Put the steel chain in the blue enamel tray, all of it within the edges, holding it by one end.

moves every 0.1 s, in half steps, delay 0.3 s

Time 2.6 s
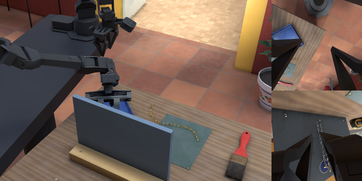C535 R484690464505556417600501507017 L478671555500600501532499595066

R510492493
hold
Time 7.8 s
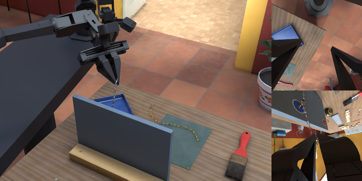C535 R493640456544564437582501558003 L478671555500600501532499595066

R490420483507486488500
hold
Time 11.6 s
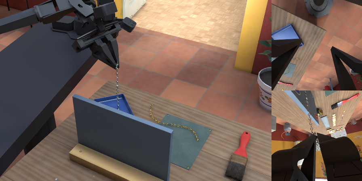C535 R494626456558566452565498576003 L478671555500600501532499595066

R474456608497448475500
R467458616497448475500
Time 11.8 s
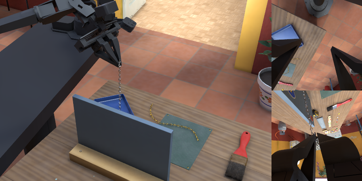C535 R495628462563565457558498582003 L478671555500600501532499595066

R460458619497448475500
R456462616497448475500
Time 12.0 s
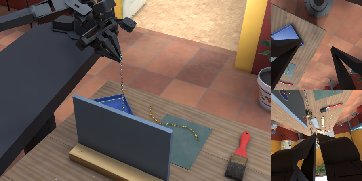C535 R495627469570562464547498588003 L478671555500600501532499595066

R454470608498450477500
R456488599499454480500
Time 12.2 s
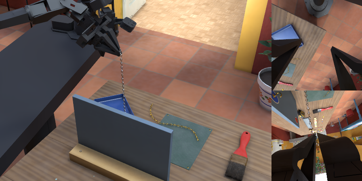C535 R494627478577558473535497594004 L478671555500600501532499595066

R465528588498464492500
R471568578499474503500
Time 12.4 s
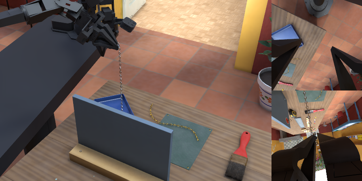C535 R492628488582554483521498598004 L478671555500600501532499595066

R477590562500486509500
R483606553498492514500
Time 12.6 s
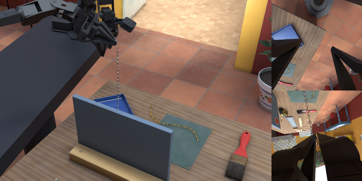C535 R490629496586551493509499600004 L478671555500600501532499595066

R486612540499496516500
R488608530499498516500
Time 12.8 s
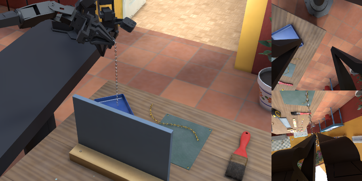C535 R487633502586551500501499600004 L478671555500600501532499595066

R492606524499498516500
R494606520499498516500
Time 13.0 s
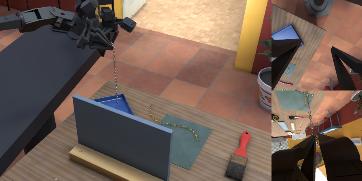C535 R486642507584554502499499600004 L478671555500600501532499595066

R496606520499498516500
R496608520499498516500
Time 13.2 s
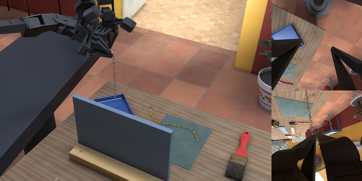C535 R485651509581558502498499600004 L478671555500600501532499595066

R493608519499498516500
R493608519500498518500
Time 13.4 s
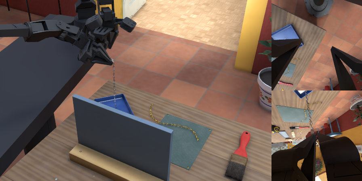C535 R485659511578562502498499600004 L478671555500600501532499595066

R494602520502498517500
R498598523501500515500
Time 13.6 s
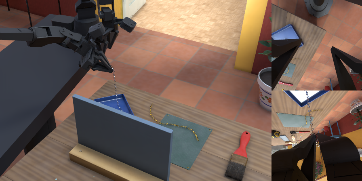C535 R485667512575566502498499600004 L478671555500600501532499595066

R500590524502500513500
R503584525503500510500
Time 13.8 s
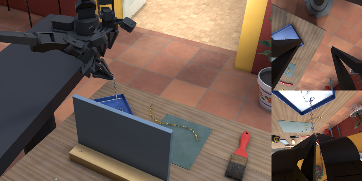C535 R484676513572569502498500600004 L478671555500600501532499595066

R500576524503498505500
R498570519502498504500
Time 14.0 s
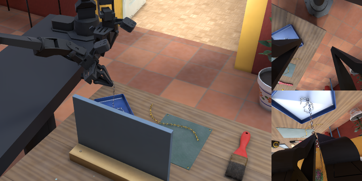C535 R484684514569573502498499600004 L478671555500600501532499595066

R496560515
R495550513
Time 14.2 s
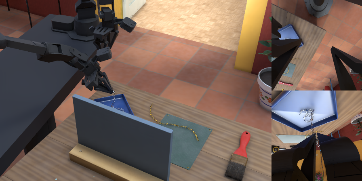C535 R483692515566575501499500600004 L478671555500600501532499595066

R495534509
hold
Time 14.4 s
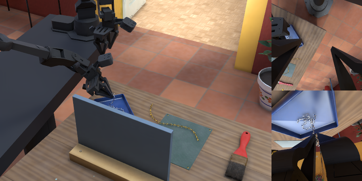C535 R483699517565576501499499600004 L478671555500600501532499595066

hold
R500498504
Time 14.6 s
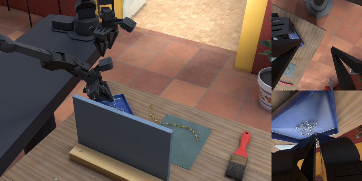C535 R483703517564577501499499600004 L478671555500600501532499595066

hold
R500496504500498500526
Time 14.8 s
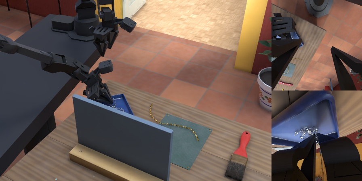C535 R483706518564577501499499600004 L478671555500600501532499595066

hold
hold
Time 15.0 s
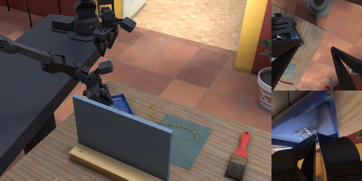C535 R483706518564577502498499600004 L478671555500600501532499595066

hold
R502488504501500497500
